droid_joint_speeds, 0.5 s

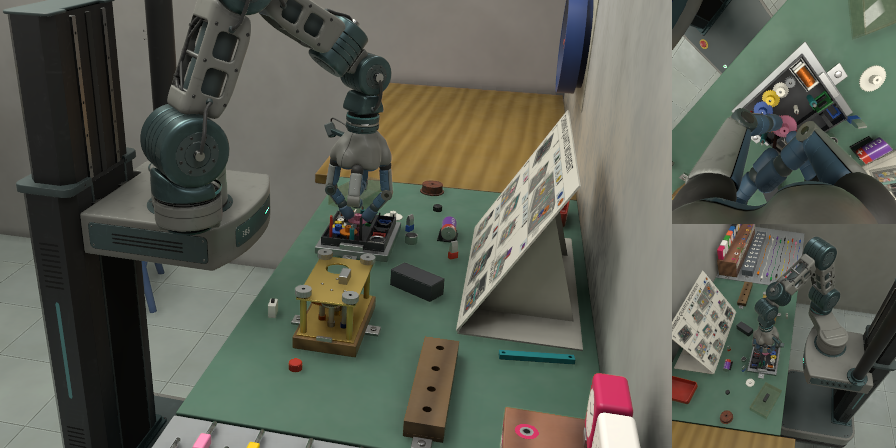R joints 65 -111 14 118 0 49 40, 360 87 66, -1 -1 -100, 99 10 -2, 15, tips 0 -16 157, -23 0 98, 0 17 158, -21 0 124. Torso joints 534. Base. Camera 650 -1205 617, -23 89 -40, 97 26 2

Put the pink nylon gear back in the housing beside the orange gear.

[0.10, -0.08, 0.06, -0.06, 0.00, 0.00, -0.02, 1.00, 0.000, 0.000, 0.000, 0.000, 0.000, 0.000, 0.000, 0.000, 0.000, 0.000, 0.000, 0.000, -0.002, 0.000, 0.000, 0.000]
